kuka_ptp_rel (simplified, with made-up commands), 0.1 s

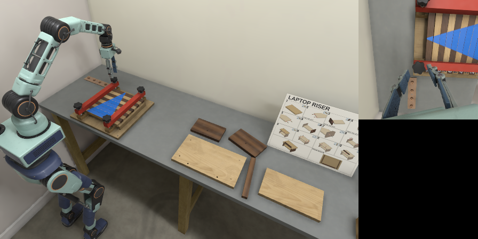R joints 8 43 17 75 -14 64 83, 622 24 165, 0 -1 -100, -95 -32 0, 57. Torso joints 402. Base. Camera -328 -990 991, 64 35 -68, 49 -87 2

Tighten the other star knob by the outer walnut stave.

; hold
